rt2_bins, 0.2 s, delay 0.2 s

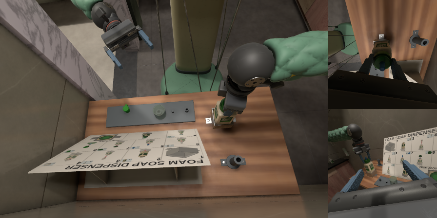R 391 -183 229, 74 66 -7, 67 -75 -1, 110. L 515 123 153, 0 1 -100, 99 -15 0, 48. Camera 752 8 690, -36 -15 -92, -12 99 -12

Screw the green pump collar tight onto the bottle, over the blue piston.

0 128 128 128 128 128 128 0 128 128 127 128 129 45 155
